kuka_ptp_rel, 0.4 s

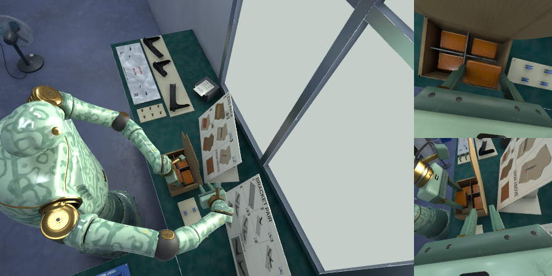R joints 91 36 -125 58 -26 68 -127, 554 -194 999, 1 79 -61, 100 -1 0, 28. L joints 53 -2 -75 77 63 -108 -74, 455 -69 910, 31 0 -95, -1 -100 0, 75. Torso joints 423. Base. Camera 309 -537 2177, 26 42 -87, 92 -38 9

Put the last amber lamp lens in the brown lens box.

R: PTP_REL {A1 -0.01, A2 0.02, A3 -0.01, A4 -0.02, A5 0.01, A6 0.04, A7 -0.05}
L: PTP_REL {A1 -0.29, A2 -0.11, A3 -0.39, A4 -0.69, A5 -0.75, A6 1.07, A7 -0.46}
L: GRIP(73.4)
